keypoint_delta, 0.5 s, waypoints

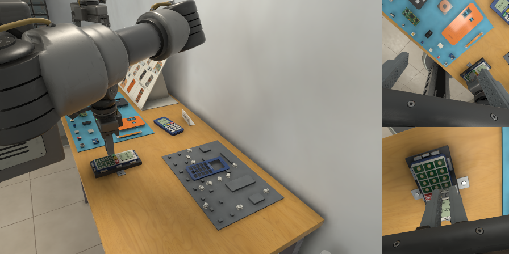R -228 477 655, 1 100 0, -48 1 88, 13. L -313 212 878, 0 100 0, 89 0 -45, 110. Base. Camera 1384, 3 51 86, 100 -5 0

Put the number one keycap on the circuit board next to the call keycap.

R495516499498500505501500496 L501500500 B500500500
